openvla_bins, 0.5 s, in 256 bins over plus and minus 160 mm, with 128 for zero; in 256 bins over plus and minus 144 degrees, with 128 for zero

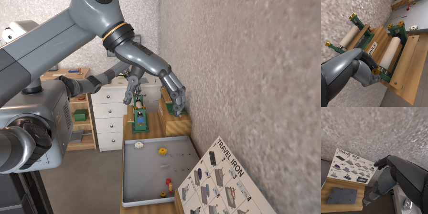R -18 -11 445, -1 90 44, 98 10 -18, 96, tips 17 -13 122, 29 106 123, 6 107 125, -18 107 121. L -199 -102 1521, -1 90 44, -90 -19 38, 21, tips 18 -28 123, 25 -66 124, 6 -64 124, -13 -40 58. Base. Camera 775, 1 -90 -44

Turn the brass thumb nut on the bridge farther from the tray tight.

128 128 128 128 128 128 255 128 128 128 128 128 128 128 128 128 128 128 128 129 128 128 128 89 109 76 127 131 128 128 125 128 128 125 128 128 128 133 128 128 128
